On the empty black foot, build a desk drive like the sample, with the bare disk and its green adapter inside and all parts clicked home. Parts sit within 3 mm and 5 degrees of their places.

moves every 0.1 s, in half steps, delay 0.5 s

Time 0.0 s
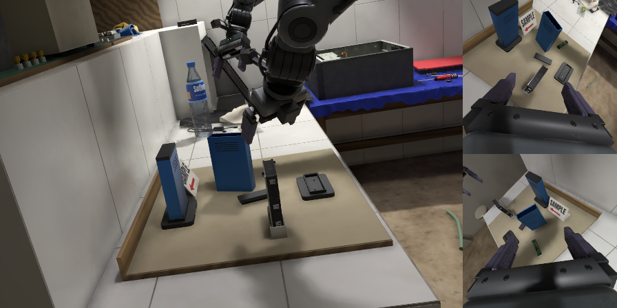C519 R492552593471567431419521555094e579477661 L510564465479572567590486542094e583471396

hold
B500495500
B500482500
B500467500
B500455500
B500451500
B500455501
B500467501
B500483500
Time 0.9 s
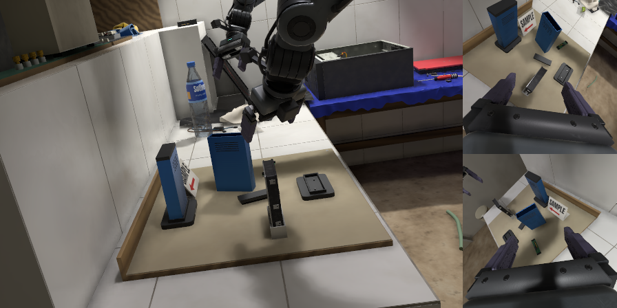C519 R492552597471567431419521554094e579477664 L510563469479572566590487542094e583471400

hold
hold
hold
hold
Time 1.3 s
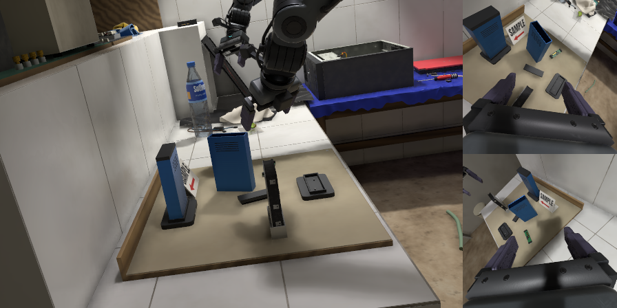C519 R492552617471567432419521555094e579477684 L511564490479571567590486542094e583471420

hold
hold
hold
Le495492497
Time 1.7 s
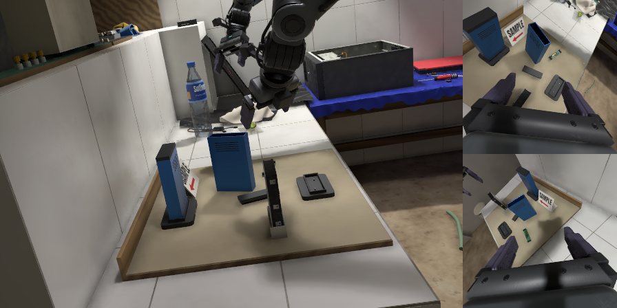C519 R492552620471567431419521554094e579477689 L511563492479572566589486543094e584471424

Le485482494
Le481476493
Le479472492
Le481474493
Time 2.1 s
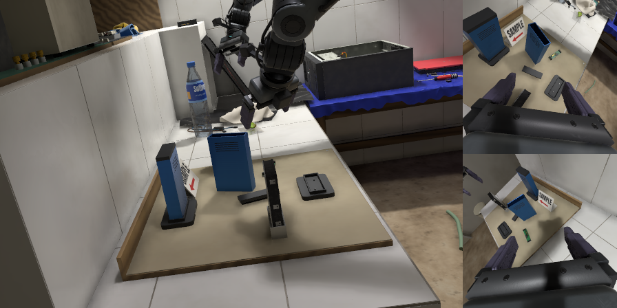C519 R492552620471567431419521554094e579477688 L511564493479572567590486542094e583471424

Le481478496
Le481476496
Le480480498
Le482482499
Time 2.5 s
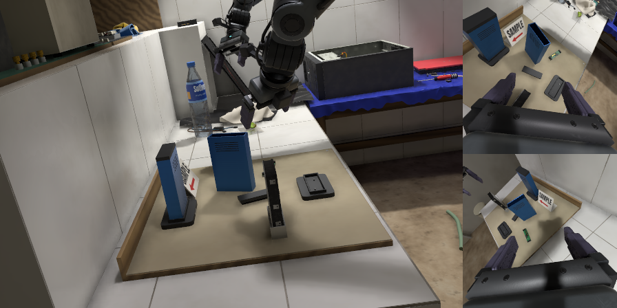C519 R492552621471567431419521554094e579477688 L511564493479572567590486542094e581467423

Le479480499
Le479480499
Le481482500
Le480482502
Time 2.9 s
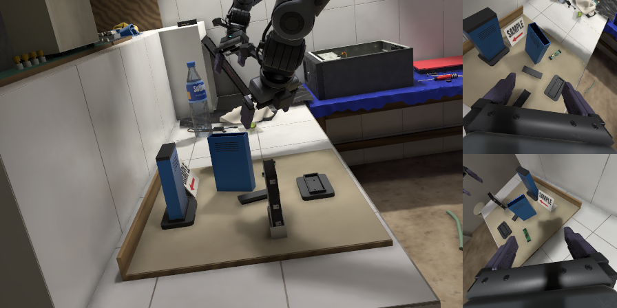C519 R492552621471567431419521554094e579477688 L511564493479572567589486542094e576462422

Le477482503
L500500500500498500468e483484501
L498502499500490500500e498494499
L496506500499480502500e508504498
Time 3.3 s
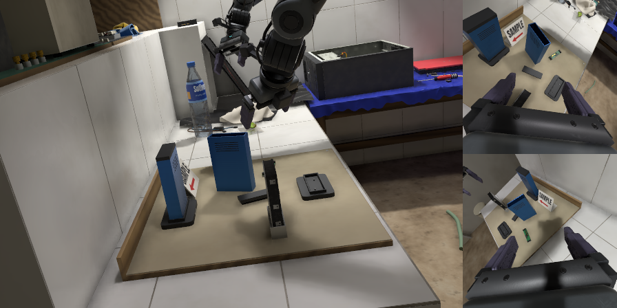C519 R492552621471567431419521554094e579477688 L511564493479572567590486542094e572458422

L496510500499472502500
L494508499501466503500
L492508498501464503500
L492508498499464502500
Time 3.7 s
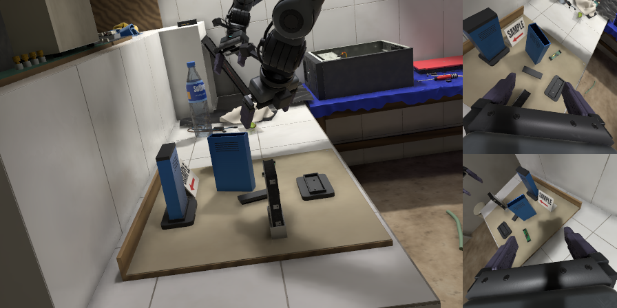C519 R492552620471567431419521554094e579477689 L511563493478572566589486544094e568454422

L492510498499464502500
L494510499499462502500
L495508497499462502500
L495508497498464503500
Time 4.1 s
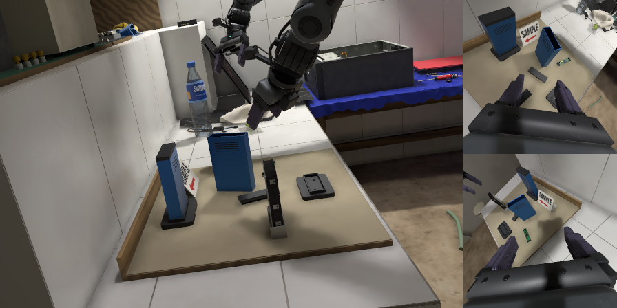C519 R492552621471567431419521554094e579477689 L509565493463571560577487563062e571455421

L493510496498464503500
L495510497499464502500
L496508495499464502500
L496508495499464502500
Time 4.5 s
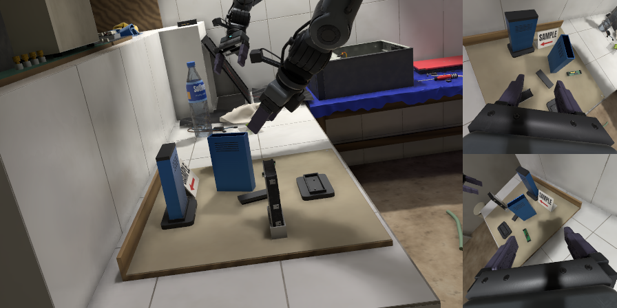C519 R492552621471567431419521554094e579477688 L508567492447571546556489582062e573458421

L498510496497462501500
L498510496497462501500e487532522
L498510496497464501500
L496508495497464501500
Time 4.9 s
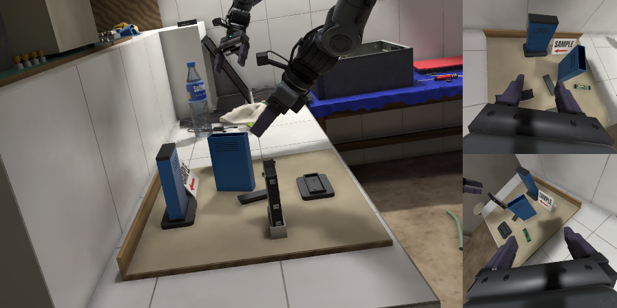C519 R492552621471567431419521554094e579477688 L507570491436571529531490594062e574464423

L499510495497464501500
L499510495497464501500
L499510495497464501500
L499508495497464501500
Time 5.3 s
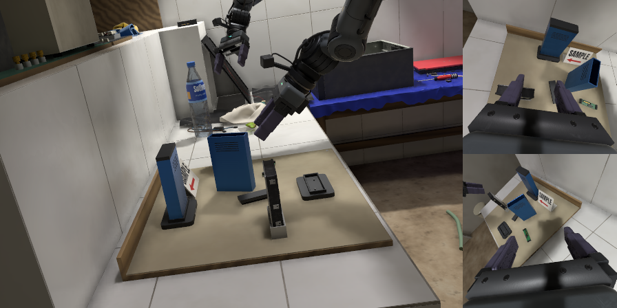C519 R492552621471567431419521554094e579477688 L506572490430571508503492600062e572470427

L500508496497462501500
L502510497497462501500
L500510496497464501500
L501508494497464501500e478522538
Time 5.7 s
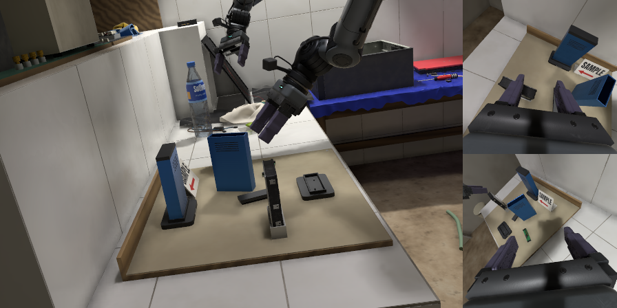C519 R492552621471567431419521554094e579477688 L506574489430571487476493597062e570478433

L503508495498464499500e478520538
L502508497498464499500
L504510498497464498500
L504510498497464498500
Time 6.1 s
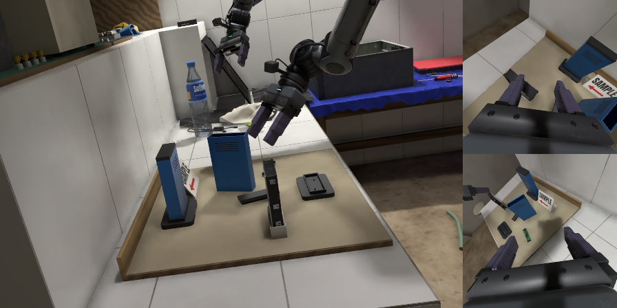C519 R492552621471567431419521554094e579477688 L506576488437570467449495586062e568486441

L504508498498462499500
L504508498498462499500
L504510498498464499500
L505510499498464499500
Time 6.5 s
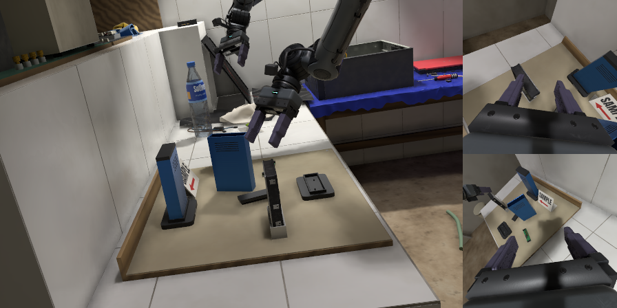C519 R492552620471567431419521554094e579477688 L506578487449570450427496569062e564491449

L505508499498464499500
L504508500498464499500
L504508500499464497500
L503508502499468497500
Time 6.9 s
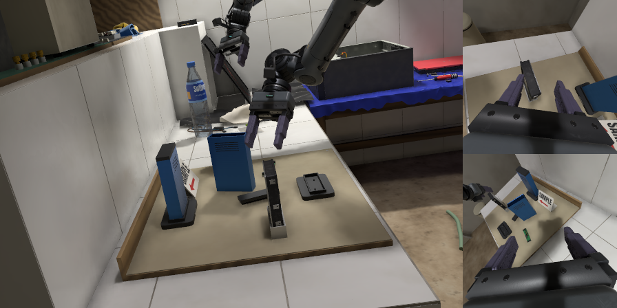C519 R492552621471567431419521554094e579477688 L507580486466569436411498545062e563497458

L503506502498476499500
L503504502498484499500
L503502499500492500500
hold
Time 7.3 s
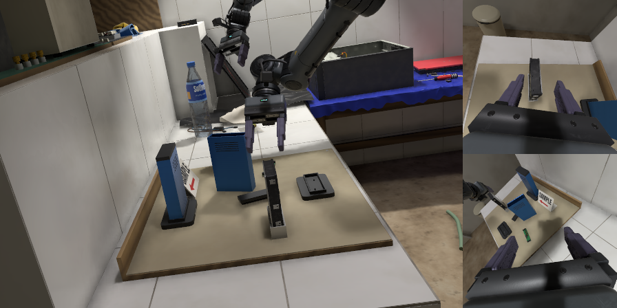C519 R492552621471567431419521554094e579477688 L508582486486569429402499518062e563501467

hold
hold
hold
hold
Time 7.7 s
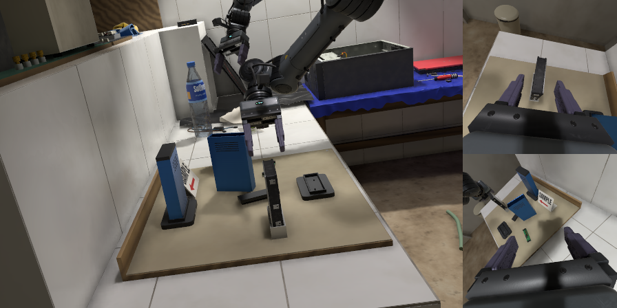C519 R492552621471567431419521554094e579477688 L509583486498568427400500502062e562504475

hold
L499516486
L499532471
L500538465
L498540464500500500500
L497538466e519514523
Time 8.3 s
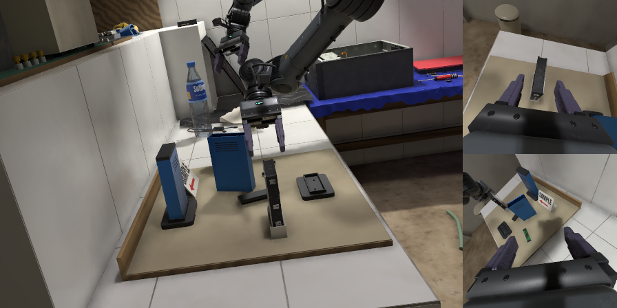C519 R492552621471567431419521554094e579477688 L509583486499568427400500502062e563504475

L501534468
L501526475
L500520481
L499512490
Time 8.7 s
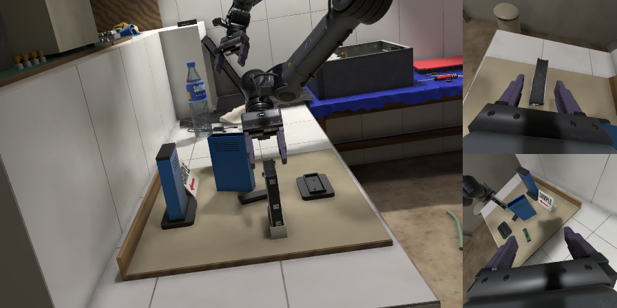C519 R492552621471567431419521554094e579477688 L509589481499568427400500501062e566506476

hold
hold
hold
L500500500500500500460
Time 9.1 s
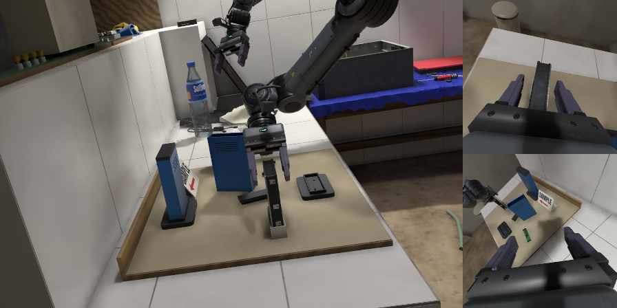C519 R492552621471567431419521554094e579477689 L509597473499568427400500501062e569509480

L500500500500500500460
L499500502500500500460
hold
L500500500500500500460
L500500500500500500467
hold
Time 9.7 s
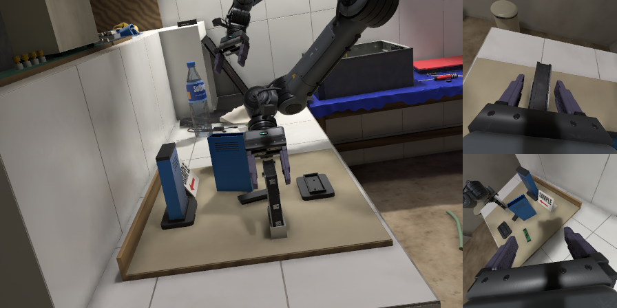C519 R492552621471567431419521554094e579477688 L509598473499568427400500501062e570509481

hold
hold
hold
L500484500
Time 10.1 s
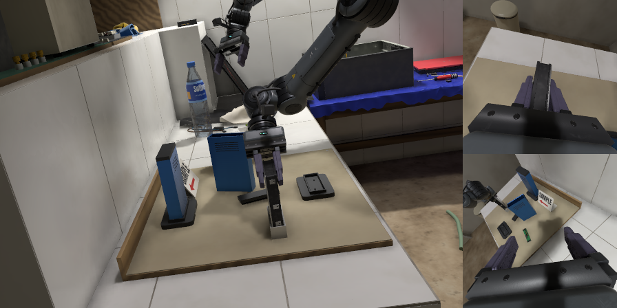C519 R492552621471567431419521554094e579477688 L509598473499568427400500501031e570509481

L498470499
L498456496
L498450499
L498456499
L500468500
L500482500
hold
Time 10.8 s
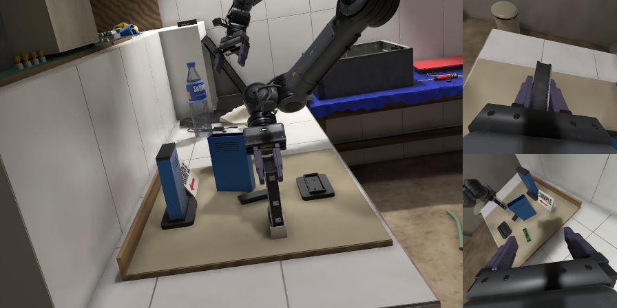C519 R492552621471567431419521554094e579477689 L509595473499568427400500501031e570508478

hold
hold
hold
L498498499
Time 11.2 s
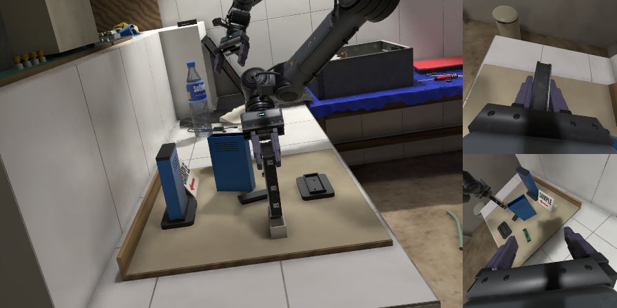C519 R492552621471567431419521554094e579477688 L509586473499568427400500502031e567505470

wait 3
L499498506500508500500
L500498516500518500500
L503498523500528500500
L503500527500534500500
L501500529500536500500
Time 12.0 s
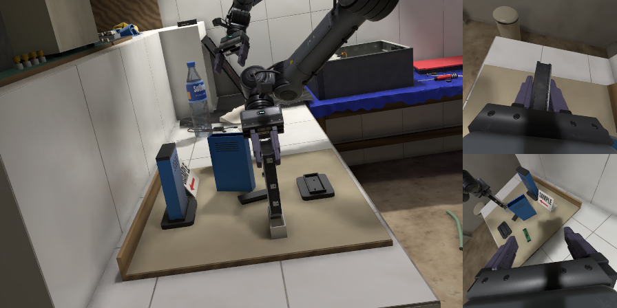C519 R492552621471567431419521554094e579477688 L509586473499568427400500501031e567504469

L499498532500536500500
L500498531500536500500
L502500532501536498500e494490487
L504500533501536498500
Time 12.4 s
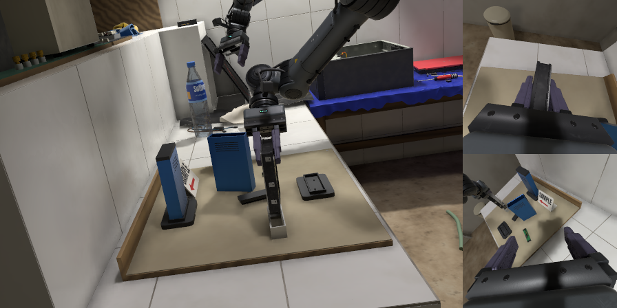C519 R492552621471567431419521554094e579477688 L509586476489568428401500514031e568503467

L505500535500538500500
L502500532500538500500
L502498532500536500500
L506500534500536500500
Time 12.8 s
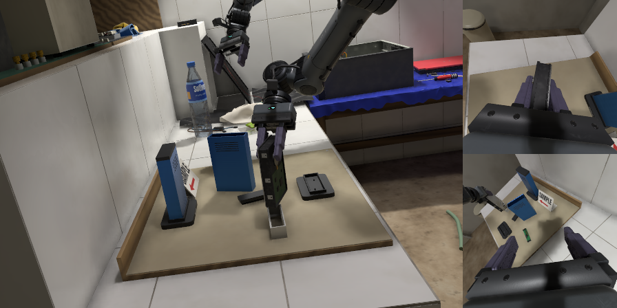C519 R492552621471567431419521554094e579477688 L509586483470568433409500541031e567501462

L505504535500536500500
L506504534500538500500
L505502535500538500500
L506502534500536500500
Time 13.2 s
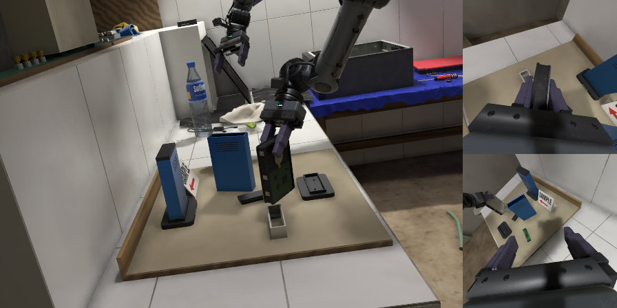C519 R492552621471567431419521554094e579477689 L510586490452568445425500566031e565498459

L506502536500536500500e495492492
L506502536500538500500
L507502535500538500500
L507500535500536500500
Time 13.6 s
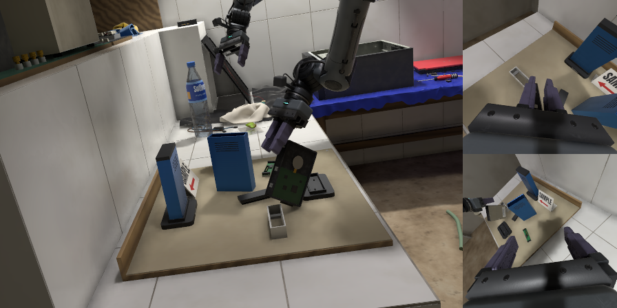C519 R492552621471567431419521554094e579477688 L511586498438568461446500584013e561495457

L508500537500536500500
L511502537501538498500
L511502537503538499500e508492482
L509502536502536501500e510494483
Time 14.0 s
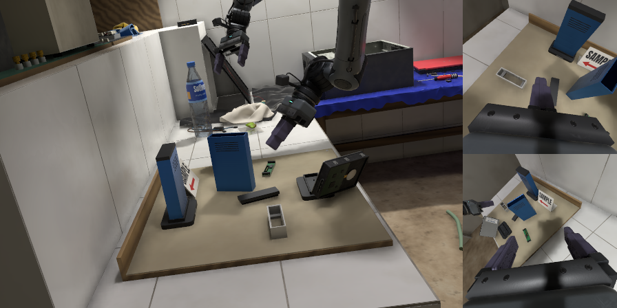C519 R492552621471567431419521554094e579477688 L513587506430568479472501596000e559493456

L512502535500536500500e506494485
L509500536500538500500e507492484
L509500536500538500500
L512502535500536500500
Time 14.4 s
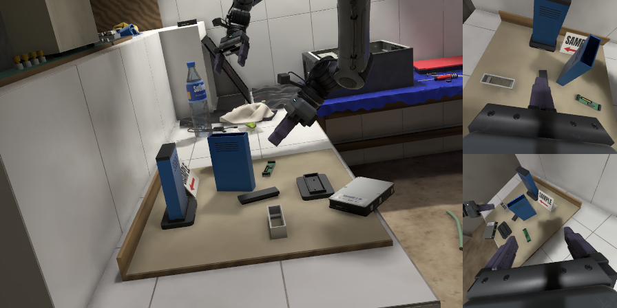C519 R492552621471567431419521554094e579477688 L515587514427568500501501600000e557490454

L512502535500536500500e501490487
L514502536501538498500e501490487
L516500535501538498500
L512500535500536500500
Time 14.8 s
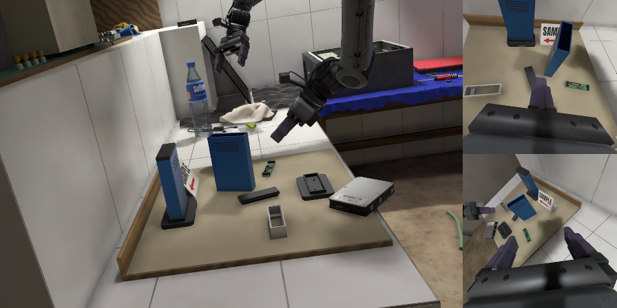C519 R492552621471567431419521554094e579477689 L517588522430568521529500596000e559489450

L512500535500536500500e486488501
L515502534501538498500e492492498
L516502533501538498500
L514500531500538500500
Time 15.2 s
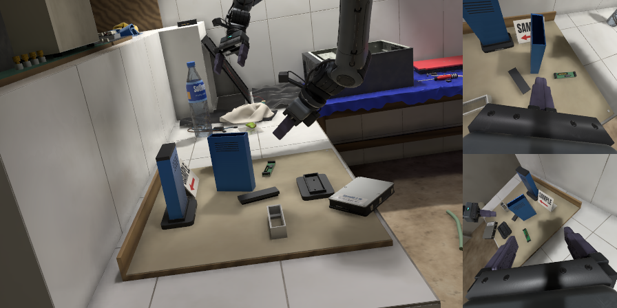C519 R492552621471567431419521554094e579477688 L520588530439568540555500584000e558486448

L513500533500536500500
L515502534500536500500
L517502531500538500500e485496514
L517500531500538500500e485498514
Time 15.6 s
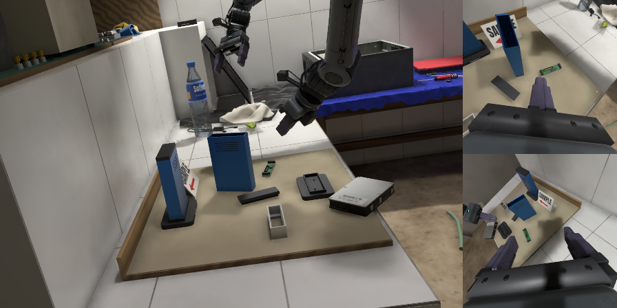C519 R492552621471567431419521554094e579477689 L523588538453568555576500565000e555484448

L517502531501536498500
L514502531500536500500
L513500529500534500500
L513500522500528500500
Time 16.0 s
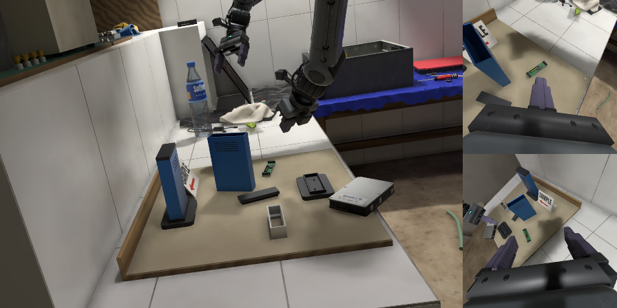C519 R492552621471567431419521554094e579477689 L526588545470568567591500541000e549482451

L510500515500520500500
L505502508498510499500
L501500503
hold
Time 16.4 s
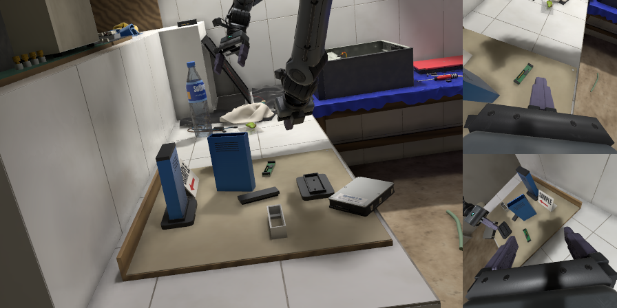C519 R492552620471567431419521554094e579477689 L530589552490568573599501513000e544481456

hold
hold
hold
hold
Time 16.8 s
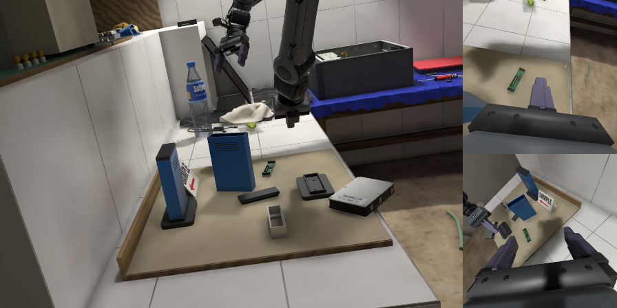C519 R492552621471567431419521554094e579477689 L532589556501568573600500498000e540480461

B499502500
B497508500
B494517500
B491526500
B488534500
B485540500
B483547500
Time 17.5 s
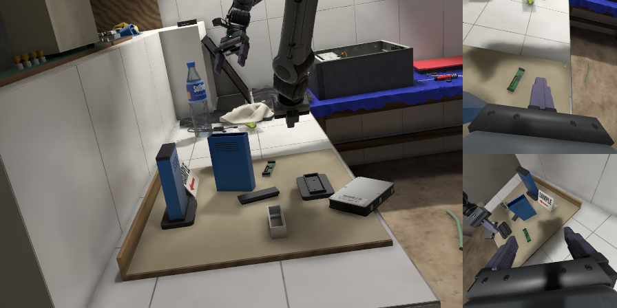C519 R492552620471567431419521554094e579477688 L532589556502568573600500498000e540480461

B481552500
B479557501
B478560501
B478562500
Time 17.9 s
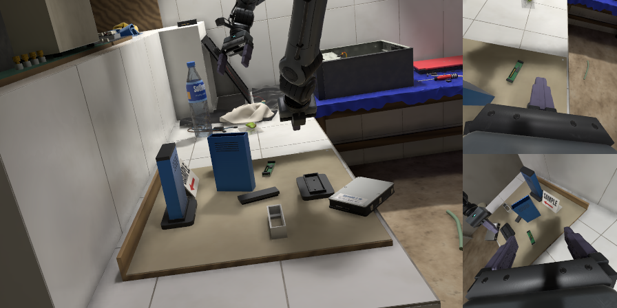C519 R495552612471567431419521554094e583477678 L535589547502568573600500498000e544480450

B477563500
B477563500
B478562500
B479559500
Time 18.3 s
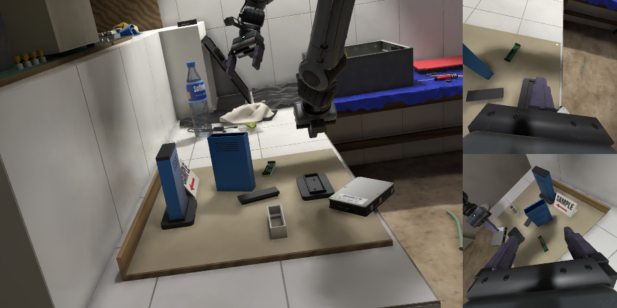C519 R504552587471567431419521554094e591477655 L543589522501568573600500498000e552480427

B480555501
B482550501
B484544500
B486537500
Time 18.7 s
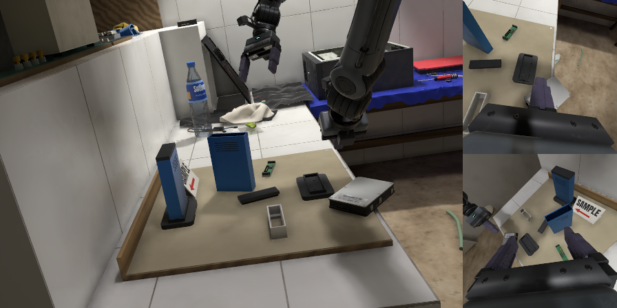C519 R514552558471567431419521554094e600477626 L553589493501568573600500498000e562480399

B489530500
B492522500
B495514500
hold
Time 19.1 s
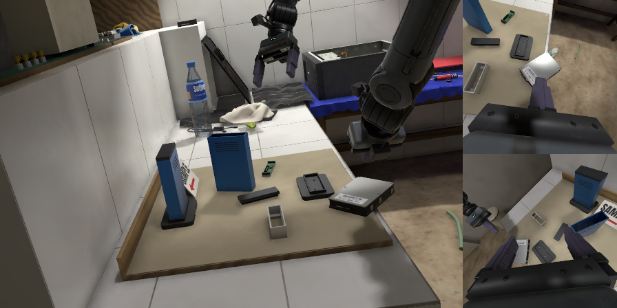C519 R523552532472567431419521554094e609477601 L562589468501569573600500498000e571480373

hold
hold
hold
hold
